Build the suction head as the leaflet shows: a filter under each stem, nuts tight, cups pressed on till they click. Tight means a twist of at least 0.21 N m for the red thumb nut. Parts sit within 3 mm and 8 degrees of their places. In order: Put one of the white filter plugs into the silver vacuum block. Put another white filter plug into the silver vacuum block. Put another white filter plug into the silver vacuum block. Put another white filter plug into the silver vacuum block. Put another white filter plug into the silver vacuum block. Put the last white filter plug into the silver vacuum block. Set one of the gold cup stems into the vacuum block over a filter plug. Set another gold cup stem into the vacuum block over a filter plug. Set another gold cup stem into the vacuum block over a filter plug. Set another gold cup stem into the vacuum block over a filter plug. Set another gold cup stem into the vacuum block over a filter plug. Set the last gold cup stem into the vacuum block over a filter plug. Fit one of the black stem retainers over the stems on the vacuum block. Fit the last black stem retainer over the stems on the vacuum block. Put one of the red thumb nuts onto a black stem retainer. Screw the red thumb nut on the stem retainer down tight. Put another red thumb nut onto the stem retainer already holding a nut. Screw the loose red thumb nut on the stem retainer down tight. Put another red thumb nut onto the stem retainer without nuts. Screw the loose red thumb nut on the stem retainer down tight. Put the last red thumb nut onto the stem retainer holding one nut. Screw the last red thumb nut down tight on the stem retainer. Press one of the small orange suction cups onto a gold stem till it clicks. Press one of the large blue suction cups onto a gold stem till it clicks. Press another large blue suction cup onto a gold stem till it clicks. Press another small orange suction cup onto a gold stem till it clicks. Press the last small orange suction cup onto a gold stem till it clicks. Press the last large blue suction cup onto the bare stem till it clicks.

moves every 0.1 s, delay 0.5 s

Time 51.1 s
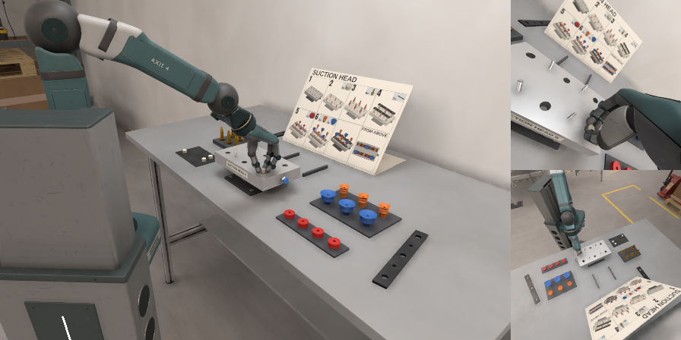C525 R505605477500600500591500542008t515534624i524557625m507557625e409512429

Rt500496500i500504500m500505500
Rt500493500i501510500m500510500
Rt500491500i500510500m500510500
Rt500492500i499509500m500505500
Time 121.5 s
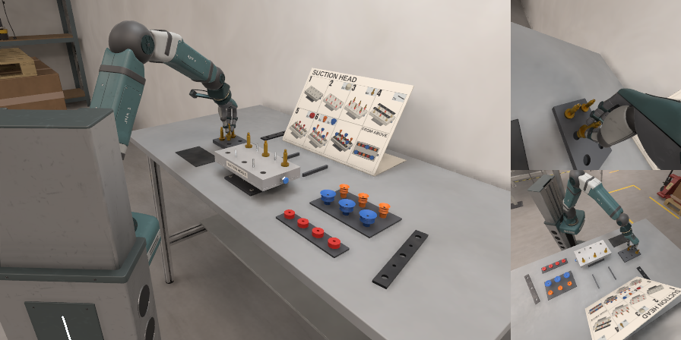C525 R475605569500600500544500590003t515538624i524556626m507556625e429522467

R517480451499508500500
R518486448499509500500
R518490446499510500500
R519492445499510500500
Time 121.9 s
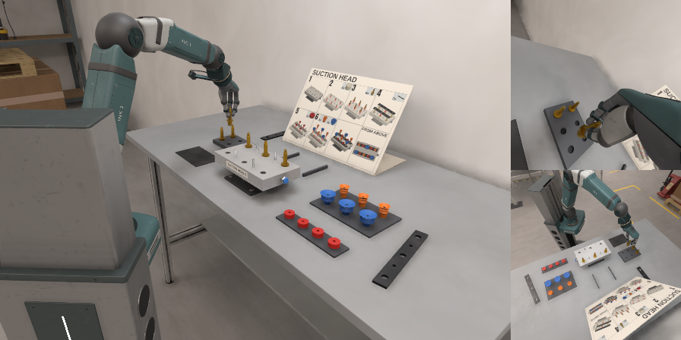C525 R478588559500600501549499587003t515538624i524556626m507556625e426517455

R519494446499510500500
R520494445499511500500
R520494444499512500500
R520495444499513500500
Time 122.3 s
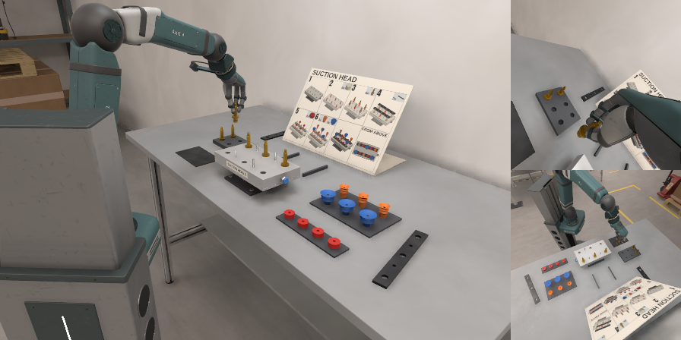C525 R485581538500600501559499581003t515538624i524556626m507556625e420513441

R520496444499513500500t502510497
R520499444499514500500
R520503444499514500500
R520511445499514500500
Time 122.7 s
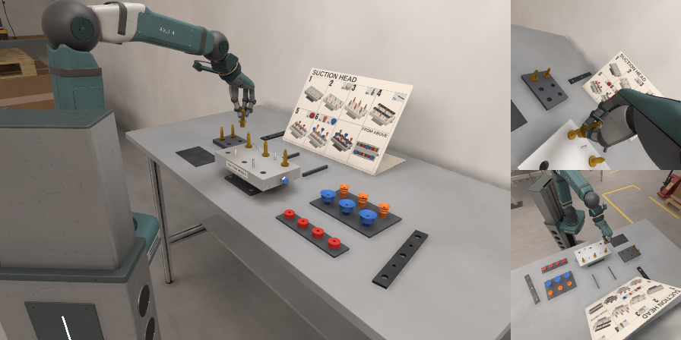C525 R492578516500600501571500570003t515538624i524556626m507556625e412512430

R519519448499513500500
R515530460499510500500
R510537473499507500500
R506534485
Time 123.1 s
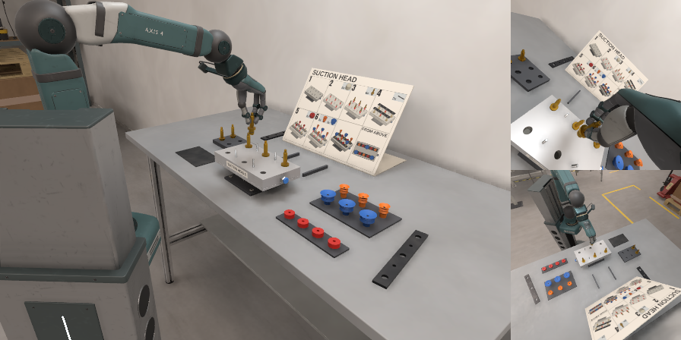C525 R499578494500600501583500555003t516538624i524556626m507556625e404512425

R502524493
R501512497
R501504498
hold
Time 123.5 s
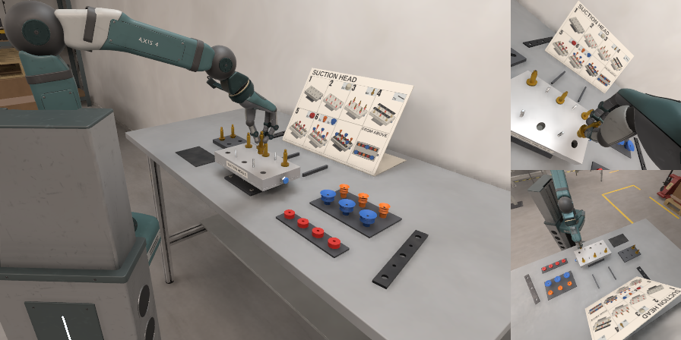C525 R504589478499600500591500542003t516538624i524556626m507556625e403512426

hold
R500500500
hold
hold
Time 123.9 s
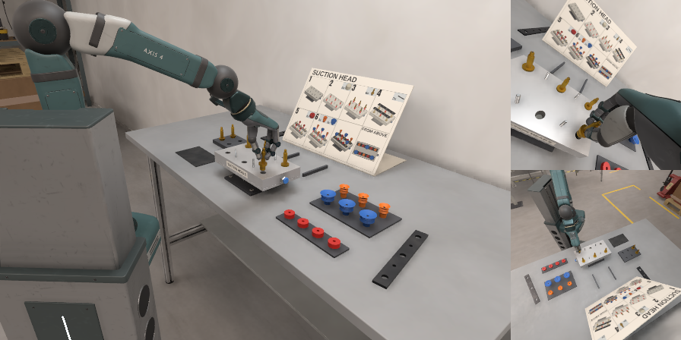C525 R505595476500600500591500542003t516538624i524556626m507556625e405512427

R500501500
R501502500
R501504500
R500505500
R499507500
R499508500
R498509500
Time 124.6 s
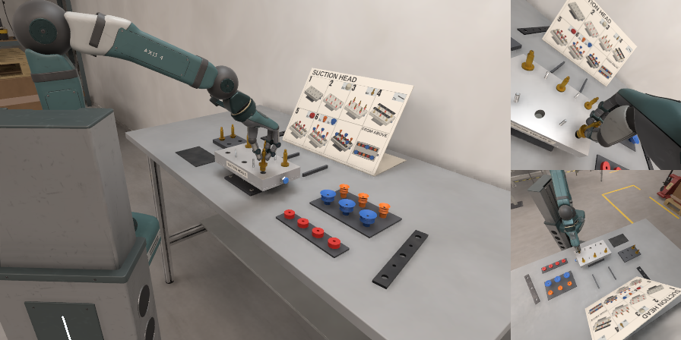C525 R505596476500600500591500542003t516538624i524556626m507556625e405512427

R498508500
R498505499
R499502500
hold
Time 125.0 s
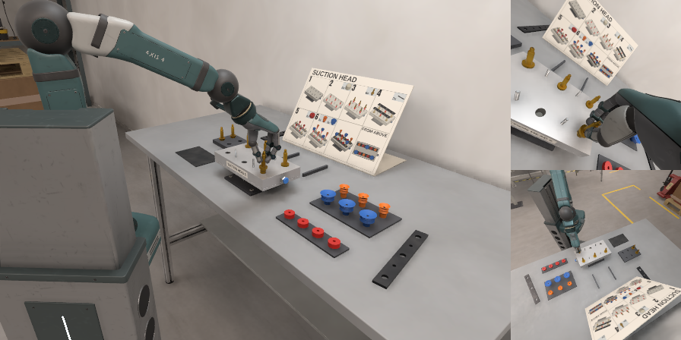C525 R505598476500600500591500542003t516538624i524556626m507556625e406512427

R500500500
Rt501507498i499495498m499496498
Rt500502499i500498499m500499499
Rt500499500i500501500m500501500
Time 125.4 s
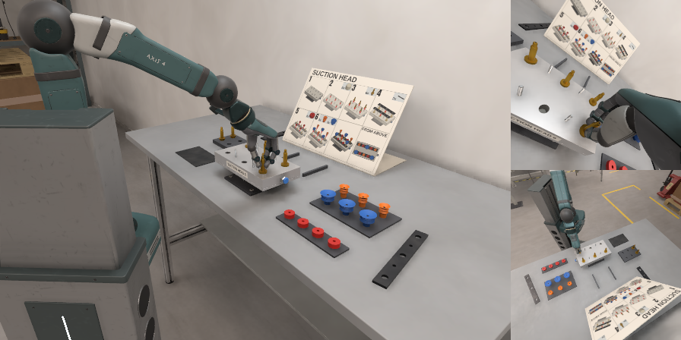C525 R504601476500600500591500542003t516538624i524557626m507556625e406512427

Rt500497500i500503500m501504500
Rt500495500i500505500m500505500
Rt500491500i500509500m500510500
Ri499507500
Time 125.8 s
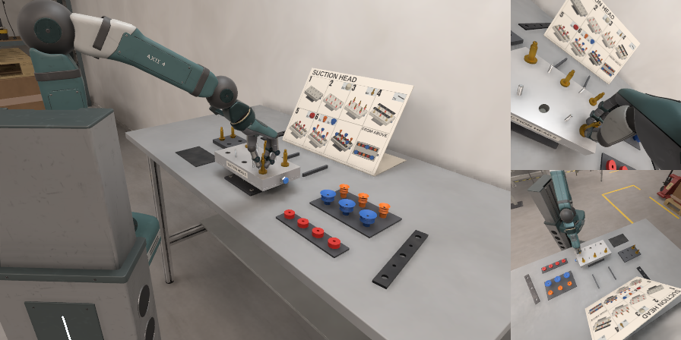C525 R504601476500600500591500542003t516538624i524557625m506556625e406512427

Rt499495500m500504500
Ri500501500
hold
hold
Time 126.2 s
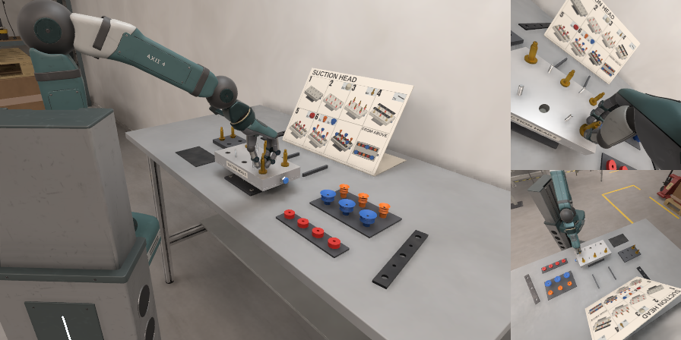C525 R504601476500600500591500542012t516534624i524561625m507560625e406512427

hold
R500492500
R500483500
R500478500
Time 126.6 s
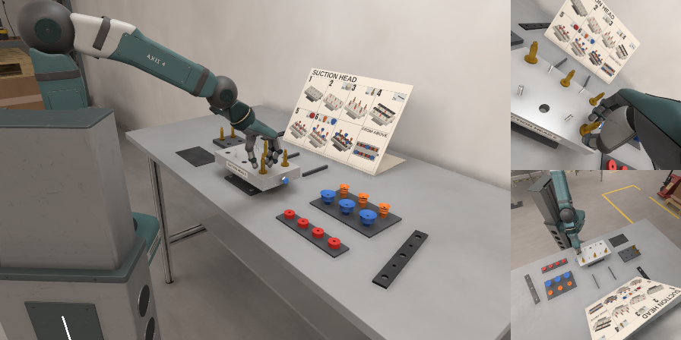C525 R504601476500600500591500542024t515527624i524566625m507566625e406512427

R500478501
R499478506500499500500
R497478513500496500500
R493483527500492500500
R490490542500489500500
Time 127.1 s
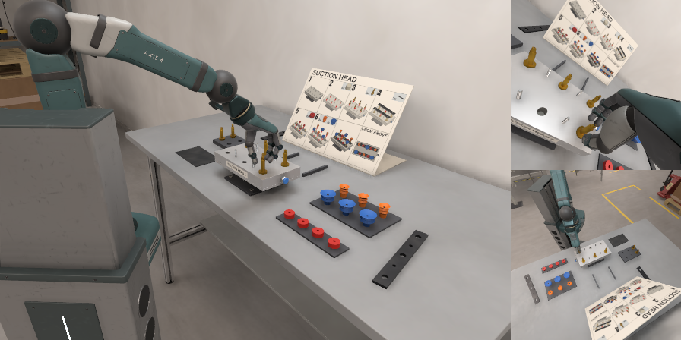C525 R504595476500600500591500542024t515527624i524566625m507566625e404512426

R488497551500487500500
R486501554501487500500
R485504554501488500500
R485505555501488500500
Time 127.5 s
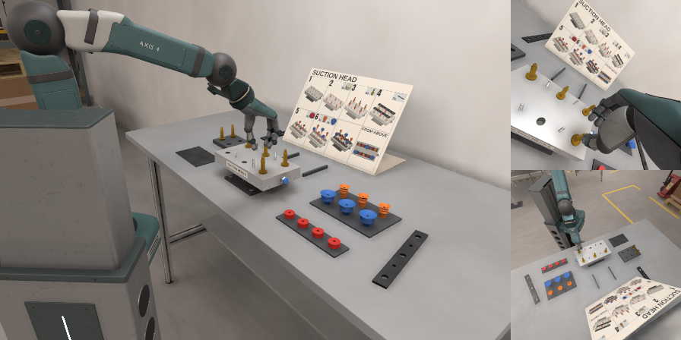C525 R503587482500600500588500547024t515527624i524566625m507566625e403512425

R485506555501488500500
R485506555501489500500
R485506555501490500500
R485507555501490500500
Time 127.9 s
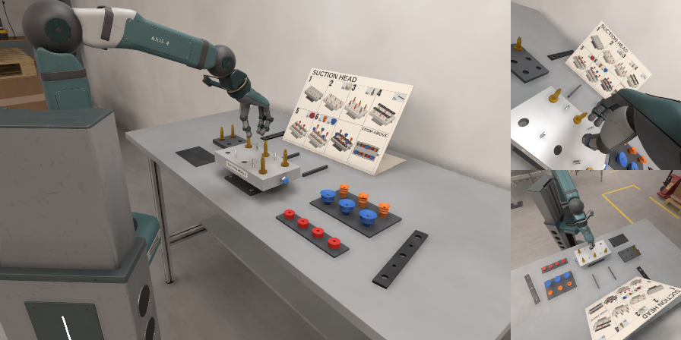C525 R498586502500600500578500562024t515527624i524566625m507566625e410512429

R485507554500490500500
R485506554500491500500
R484506554501492500500
R484507554501492500500
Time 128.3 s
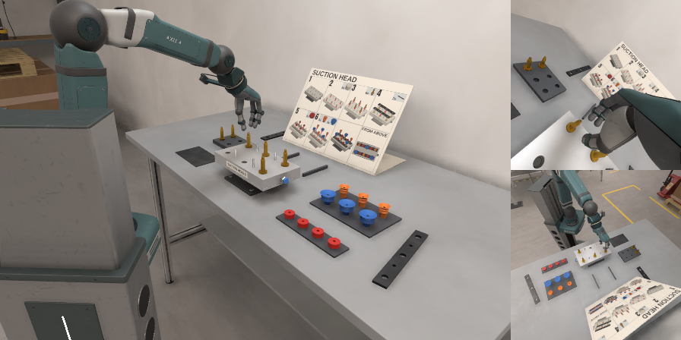C525 R493588524500600500567500574024t515527624i524566625m507566625e419512438

R485507554501492500500
R485508554501493500500
R485509553501493500500
R486511552501494500500
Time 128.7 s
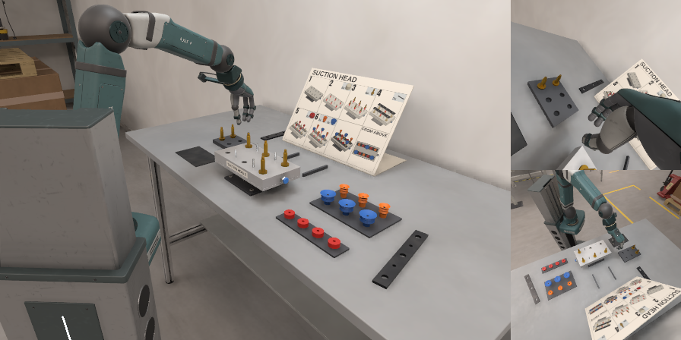C525 R488591546500600499557501582024t515527624i524566625m507566625e426515450

R487515550501494500500
R488519545501495500500
R491521531501497500500
R495521517501498500500
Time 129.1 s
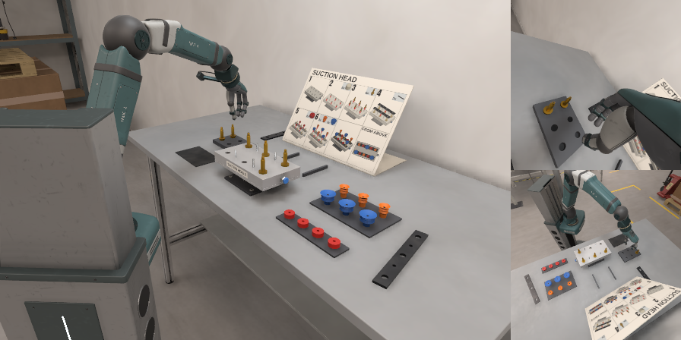C525 R482594568500600499547501588024t515527624i524566625m507566625e431522465

R497513506
R498506502
hold
R500500500
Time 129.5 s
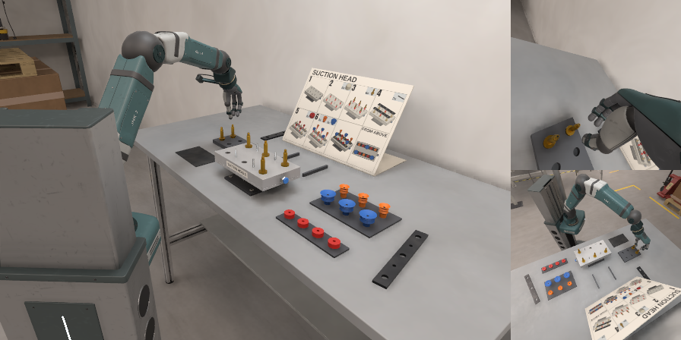C525 R478601585500600499541501591024t515527624i524566625m507566625e434531479

hold
hold
R500507500
R501515500
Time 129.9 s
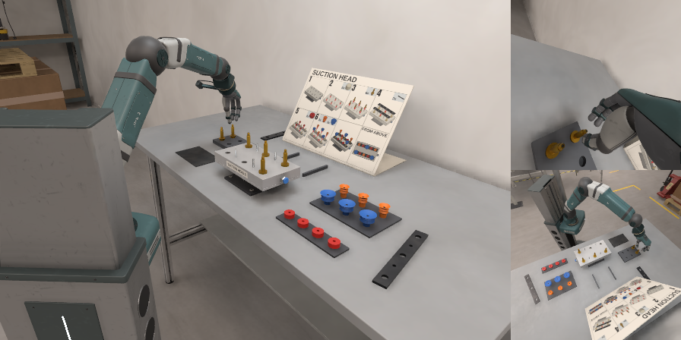C525 R477604587500600500541500591024t515527624i524566625m507566625e434532480

R501520500
R500519500
R500516500
R500512500
R500507500
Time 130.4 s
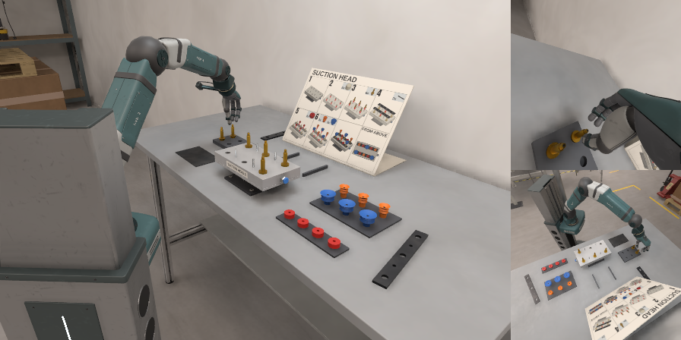C525 R477607587500600500541500591024t515527624i524566625m507566625e434532481

hold
hold
hold
Rt500505500i500494500m500496500
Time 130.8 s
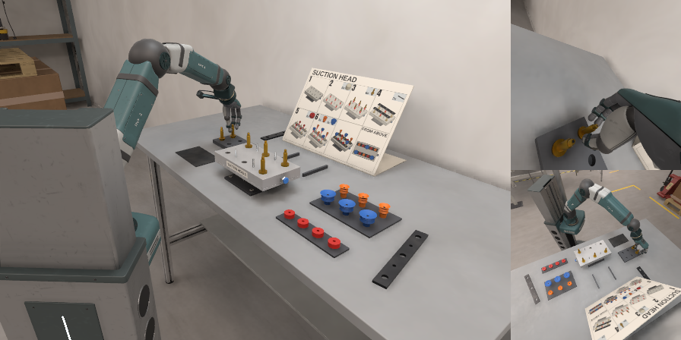C525 R477614587500600500541500591024t515527624i524566625m507566625e435534482

hold
Rt500505500i500494500m500496500
Rt500504500i499494500m500496500
Rt500504500i500494500m500496500
Rt500504500i500494499m500496500
Rt500504500i500494499m500496500
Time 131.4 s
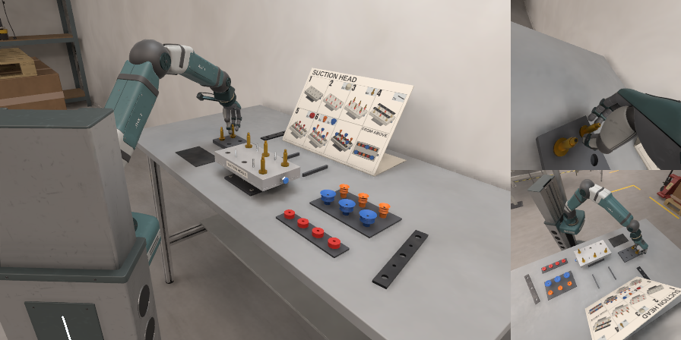C525 R477615587500600500541500591019t515530624i524564626m507564625e435534482

Rt500499500i500495500m500496500
Rt500502500i499500500m499500500
Rt501506498i499499499m499499499
Rt501511496i499498498m500498498
